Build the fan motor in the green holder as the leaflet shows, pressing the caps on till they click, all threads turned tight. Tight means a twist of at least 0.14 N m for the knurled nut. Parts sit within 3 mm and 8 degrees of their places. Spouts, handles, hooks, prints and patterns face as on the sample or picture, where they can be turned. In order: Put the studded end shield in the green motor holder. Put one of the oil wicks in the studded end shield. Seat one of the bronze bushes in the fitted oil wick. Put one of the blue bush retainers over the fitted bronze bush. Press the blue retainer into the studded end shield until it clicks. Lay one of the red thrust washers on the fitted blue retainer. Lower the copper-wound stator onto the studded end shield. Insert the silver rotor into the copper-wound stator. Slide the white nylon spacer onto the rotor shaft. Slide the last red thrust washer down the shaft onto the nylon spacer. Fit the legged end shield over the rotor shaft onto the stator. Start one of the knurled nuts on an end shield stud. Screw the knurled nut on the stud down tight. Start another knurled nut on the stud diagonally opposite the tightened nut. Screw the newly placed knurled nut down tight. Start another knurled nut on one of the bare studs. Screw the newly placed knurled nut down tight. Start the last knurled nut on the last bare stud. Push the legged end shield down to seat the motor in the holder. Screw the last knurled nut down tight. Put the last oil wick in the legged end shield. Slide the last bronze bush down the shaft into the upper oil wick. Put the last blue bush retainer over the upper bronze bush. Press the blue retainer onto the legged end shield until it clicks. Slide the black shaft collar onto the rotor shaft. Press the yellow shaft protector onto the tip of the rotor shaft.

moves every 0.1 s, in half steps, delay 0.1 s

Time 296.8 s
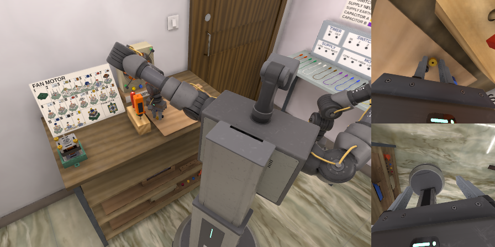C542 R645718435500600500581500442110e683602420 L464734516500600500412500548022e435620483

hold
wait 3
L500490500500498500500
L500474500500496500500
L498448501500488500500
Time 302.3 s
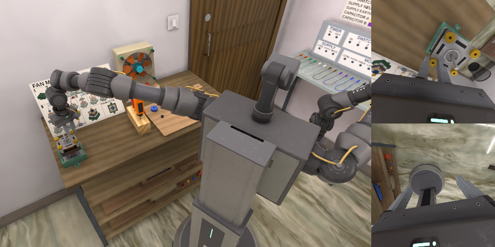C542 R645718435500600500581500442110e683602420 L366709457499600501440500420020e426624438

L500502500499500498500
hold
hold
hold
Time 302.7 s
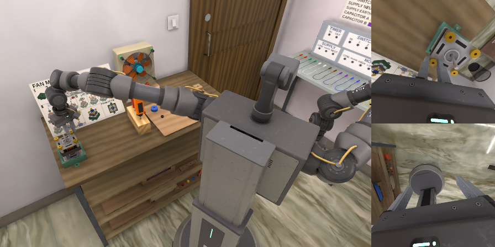C542 R645718435500600500581500442110e683602420 L366709457500600500440500420020e426623438

L502498499
L502496499
L500496500
hold
hold
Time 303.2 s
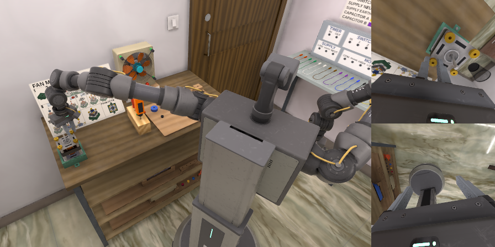C542 R645718435500600500581500442110e683602420 L366708457500600500440500420020e426623438

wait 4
L500500500
L498502501
L498504501
L500506500
L500504500
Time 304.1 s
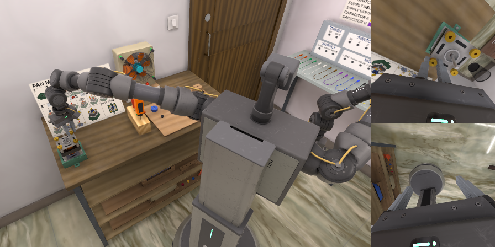C542 R645718435500600500581500442110e683602420 L366709457500600500440500420020e426624438

L500506500
L500508500
L500512500
hold
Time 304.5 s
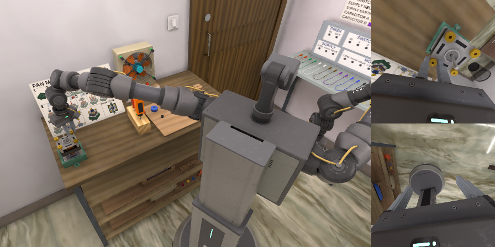C542 R645718435500600500581500442110e683602420 L366709457499600500440500420020e426624438

L498502501
hold
hold
hold
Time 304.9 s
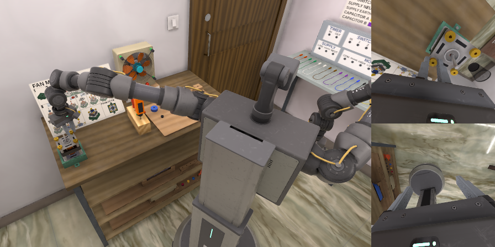C542 R645718435500600500581500442110e683602420 L365709457500600500440500420020e426624439

hold
hold
L502498499
L502496499
hold
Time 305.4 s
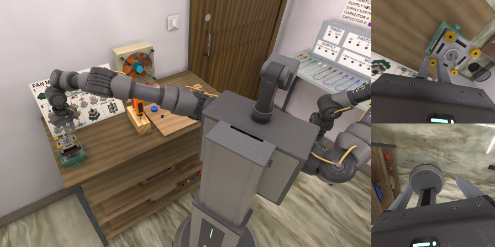C542 R645718435500600500581500442110e683602420 L366709457500600500440500420020e426624438

hold
L500498500
hold
hold
hold
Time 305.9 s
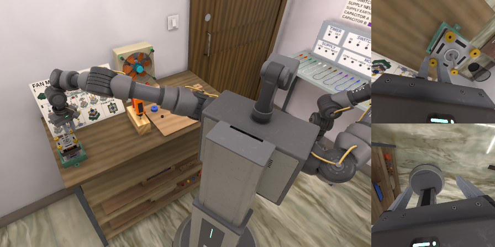C542 R645718435500600500581500442110e683602420 L366708457500600500440500420020e426623439

hold
L500498500496500495500
L498498501490500494500
L495500504488500493500
L496500506490500494500
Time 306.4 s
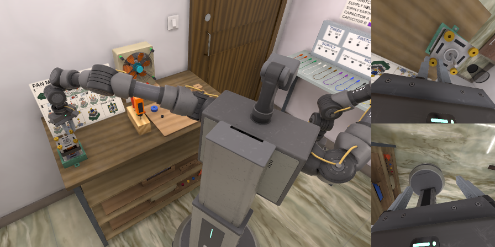C542 R645718435500600500581500442110e683602420 L365708457504600495440498420020e425625446

L497498504494500496500
hold
hold
hold
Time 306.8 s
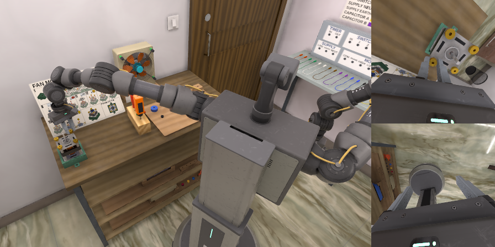C542 R645718435500600500581500442110e683602420 L365708458505600492440497420020e425626451

hold
hold
hold
hold
L502500499
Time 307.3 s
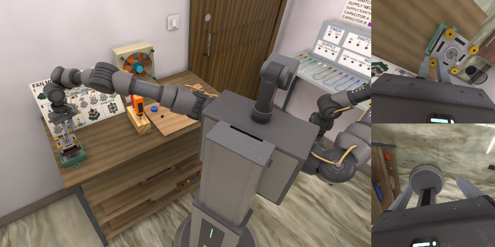C542 R645718435500600500581500442110e683602420 L365708458505600492440497420020e425626451

hold
L503504501
L500504500
L500504500
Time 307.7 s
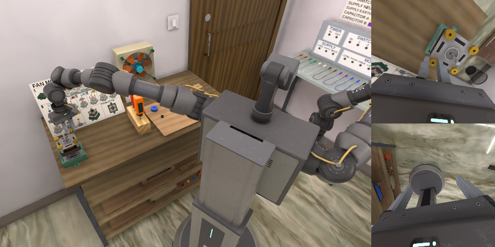C542 R645718435500600500581500442110e683602420 L365708458505600492440497420020e425627450

L500504500
L502504499
L502504499
L500504500
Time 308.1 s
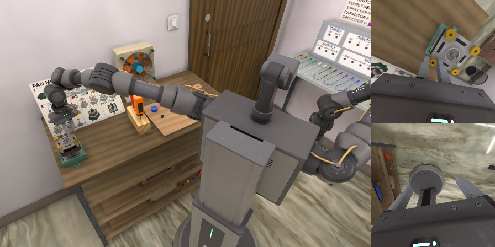C542 R645718435500600500581500442110e683602420 L365709458505600492440497420020e425627450

L500504500
L500504500
hold
hold
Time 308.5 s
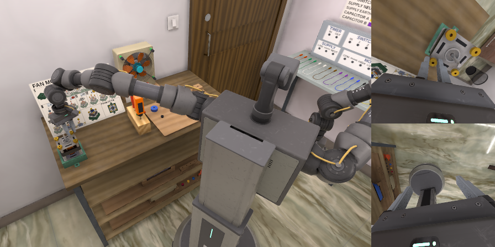C542 R645718435500600500581500442110e683602420 L365710458505600492440497420020e425627450

L500504500502546495500
L499504498505592491500
L499504498506616490500
L500504500506618490500
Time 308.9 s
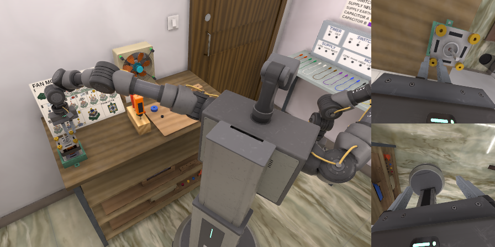C542 R645718435500600500581500442110e683602420 L365710458505600492408502461020e426624451

L500504500506616490500
L500504500506616490500
L500504500506616490500
L500504500506618490500
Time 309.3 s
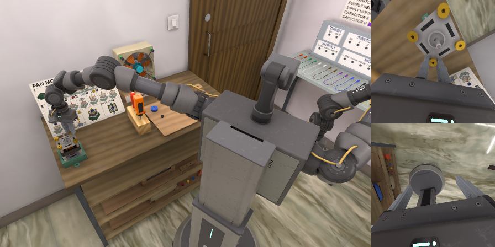C542 R645718435500600500581500442110e683602420 L365710458506600493409508541020e427620452

L500504500505616491500
L500504500505616491500
L502504499506616490500
L503504501506618490500
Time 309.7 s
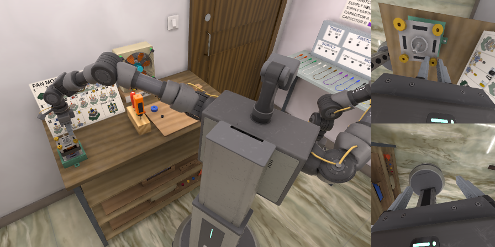C542 R645718435500600500581500442110e683602420 L365710458505600493470509595020e428617454

L503504501506616490500
L502504499505616491500e501500506
L502504499505616491500
L502504499505608491510e500502500
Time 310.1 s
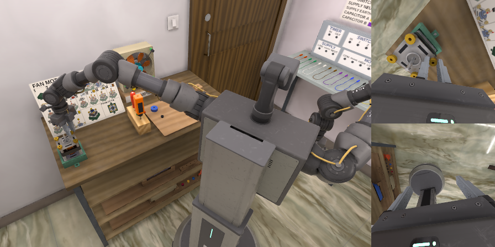C542 R645718435500600500581500442110e683602420 L365710458505600492550504587020e429617456

L502502499504572494500
L500502500
L500500500500506500500
hold
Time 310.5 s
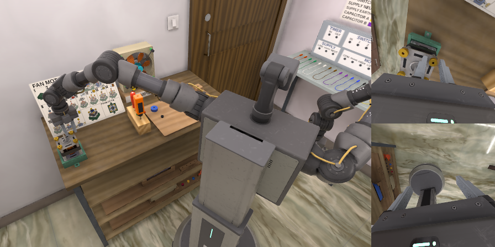C542 R645718435500600500581500442110e683602420 L365710458506600492574501567030e429617456

hold
hold
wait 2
L500490500
L500480500500500500540
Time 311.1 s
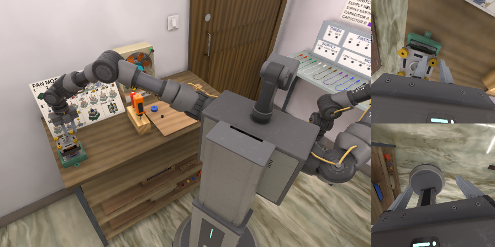C542 R645718435500600500581500442110e683602420 L365710458505600492575501567030e429617456

L493474495500504500540
L488476488502506499540
L483482484502510499540
L480490481500512500540
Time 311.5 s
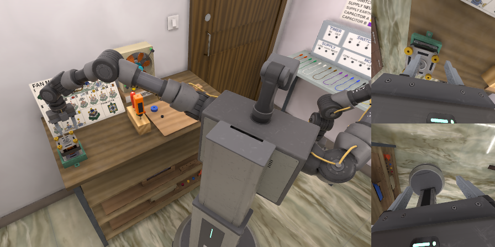C542 R645718435500600500581500442110e683602420 L363706457506600493577500564067e429616456

L486494476499510498534
L494496470499508498500
L504498467
L510500466
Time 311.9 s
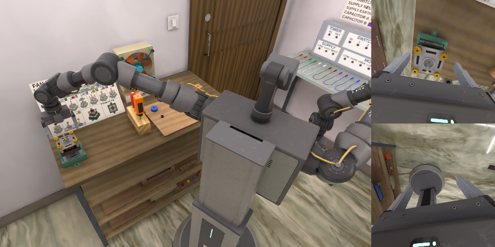C542 R645718435500600500581500442110e683602420 L361704451506599492581500559108e428617453

L511500472e504488476
L510500480e503490479
L506500488e501496488
L502500495500500500500e500498500
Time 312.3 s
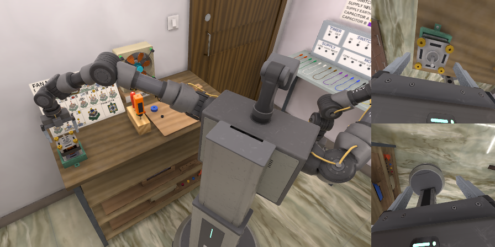C542 R645718435500600500581500442110e683602420 L363705446506600492581500559108e429615449

hold
hold
hold
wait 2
L500508500
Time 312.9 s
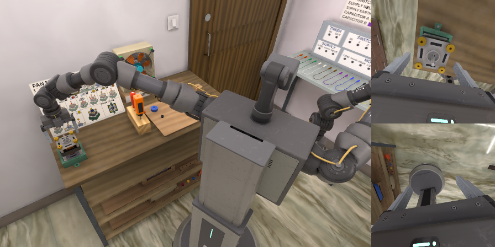C542 R645718435500600500581500442110e683602420 L363705446506600492581500559108e429615449

L502520499
L502532499
L501538497
L502534499
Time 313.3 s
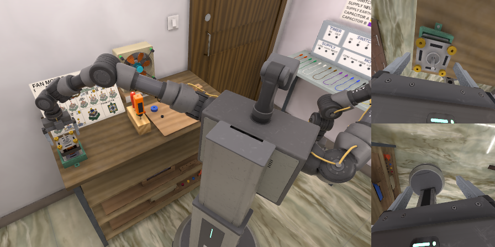C542 R645718435500600500581500442110e683602420 L363709446506600492581500559108e428617449

L501524497
L504516498e495512489
L502510499
L502506499
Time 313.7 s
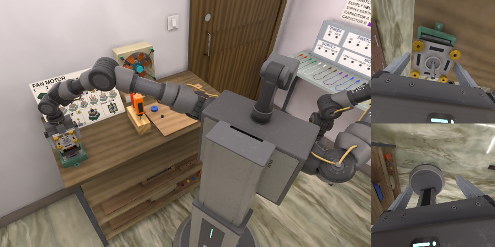C542 R645718435500600500581500442110e683602420 L364714446506600492581500559108e427620448

L499502498
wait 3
L502500499500500500473
hold
hold
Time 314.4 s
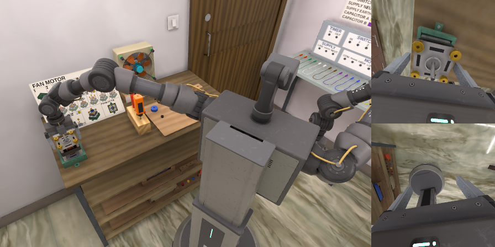C542 R645718435500600500581500442110e683602420 L364715445506600492581500559108e427621447

hold
hold
hold
hold
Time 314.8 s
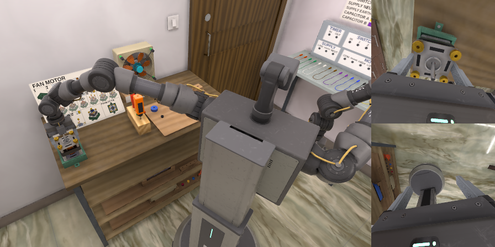C542 R645718435500600500581500442110e683602420 L363715445506600492581500559090e427621447

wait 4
L501500502
hold
hold
L501498502
L501494502
L501492502
L501488502
hold
L501488502501500502500
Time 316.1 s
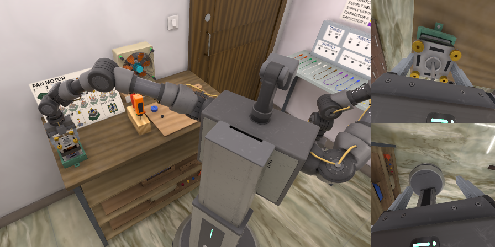C542 R645718435500600500581500442110e683602420 L363715445506600492581500558090e427620447

L501488502501502502500
L499488503500502500500
hold
L498488501500502500500
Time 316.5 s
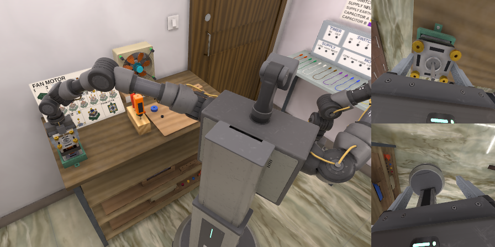C542 R645718435500600500581500442110e683602420 L363715446505600492582500557090e427620448

L500488500
hold
hold
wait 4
L501488497504500503500
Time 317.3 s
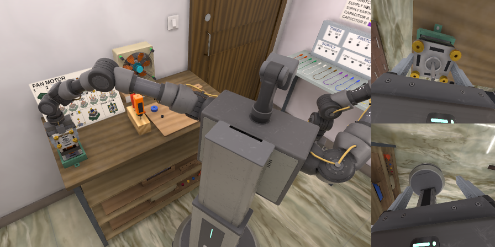C542 R645718435500600500581500442110e683602420 L363715446506599492583500556090e427621448

L503488496504500505500
L505488496507500505500
L505488497507500505500
L505490496506500504500
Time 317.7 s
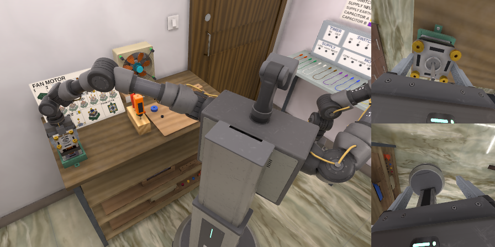C542 R644718435500600500581500442110e683602420 L363715446503600495583500556090e427619446

L505490496506500504500
L505492496506500504500
L505490497504500505500
L504492498
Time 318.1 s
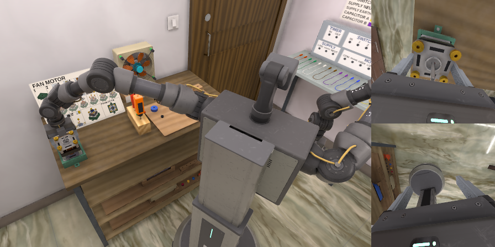C542 R644718435500600500581500442110e683602420 L363715445501600499583500556090e428618441

hold
L502492499
L504494498
L504496498
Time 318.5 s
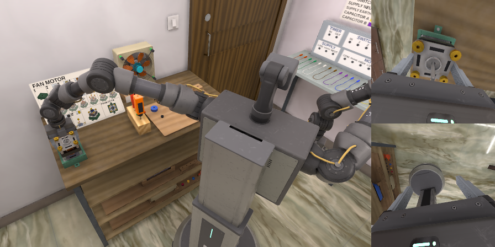C542 R644718435500600500581500442110e683602420 L363716445500600499583500556090e428617441

L504496500
L503498501
L503500501
hold
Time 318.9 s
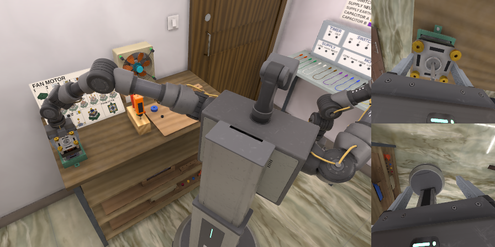C542 R645718435500600500581500442110e683602420 L363716445501600500583500556090e428618441

L503502501501500502500
hold
hold
hold
L500500500500500500500
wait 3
L500500500500500500516
hold
hold
